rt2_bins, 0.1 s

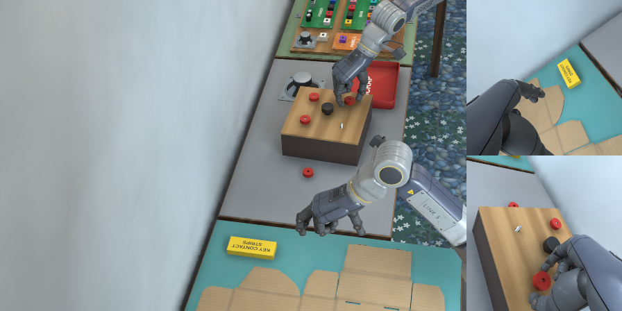R 489 -155 97, 0 0 -100, 85 52 0, 20, tips 15 22 124, 15 72 126, 7 43 74, -10 40 65, -22 39 59. L 501 358 163, 0 0 -100, -100 0 0, 96, tips 15 12 123, 23 -106 124, 6 -106 125, -10 -40 66, -21 -39 60. Base. Camera 424 1342 1288, 19 -71 -67, -98 -17 -10

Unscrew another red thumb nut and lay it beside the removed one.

0 128 128 128 129 128 93 202 128 128 128 128 128 128 128 128 128 128 128 128 128 128 128 128 128 128 128 128 128 0 128 128 128 128 128 128 128 128 128 128 128 128 128 128 128 128 128 128
